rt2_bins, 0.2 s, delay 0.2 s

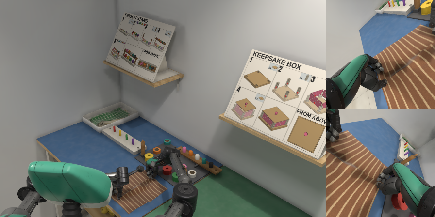R 744 -213 15, 0 4 -100, 70 72 3, 0, tips 16 43 122, 21 57 125, 4 57 125, -13 51 122, -28 53 109. L 612 -51 16, 5 -1 -100, -79 -62 -4, 26, tips 15 -24 124, 21 -66 125, 4 -66 125, -13 -65 122, -28 -67 109. Base. Camera -679 -285 1165, 88 1 -47, 2 -100 1

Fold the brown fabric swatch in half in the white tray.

0 128 128 128 128 128 128 255 128 128 128 128 128 128 128 128 128 128 128 128 128 128 128 128 128 128 128 128 128 231 128 132 130 128 126 129 128 128 128 128 129 128 128 129 128 128 128 128
